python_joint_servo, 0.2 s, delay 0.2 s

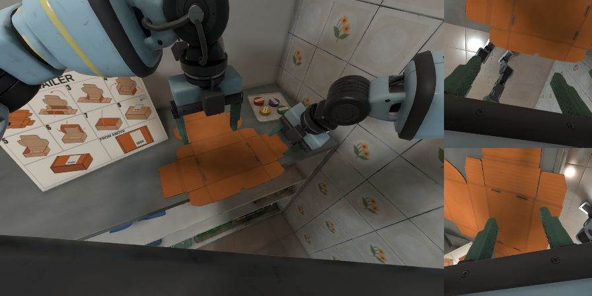R joints 137 42 -125 113 93 -43 -66, 506 -146 126, 28 32 -90, -65 -63 -42, 59. L joints 122 22 -81 105 -76 100 110, 416 48 250, 1 0 -100, 43 -91 1, 99. Torso joints 452. Base. Head 4 50. Camera 162 5 502, 64 4 -77, 7 -100 0
right.servo_j([2.389, 0.726, -2.189, 1.980, 1.618, -0.747, -1.149])
right.gripper.move(0.059)
left.servo_j([2.138, 0.377, -1.411, 1.829, -1.333, 1.740, 1.927])
left.gripper.move(0.099)
torso.move(0.452)
base.move(0.000, 0.000, 0.000)
head.move(0.067, 0.881)

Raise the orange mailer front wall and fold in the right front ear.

right.servo_j([2.382, 0.723, -2.192, 1.977, 1.614, -0.743, -1.148])
left.servo_j([2.057, 0.319, -1.581, 1.584, -1.433, 1.590, 1.713])
torso.move(0.454)
head.move(0.070, 0.882)
